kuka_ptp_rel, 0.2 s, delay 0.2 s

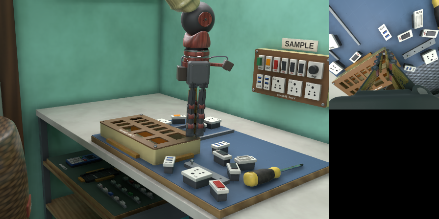R joints -8 19 33 87 0 41 -165, 610 79 88, 1 0 -100, -13 -99 0, 7. Torso joints 218. Camera 304 -818 380, 24 94 -25, 97 -24 2

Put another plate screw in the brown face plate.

PTP_REL {A1 -0.06, A2 0.20, A3 0.14, A4 -0.03, A5 -0.02, A6 -0.29, A7 0.07}
GRIP(0.0)
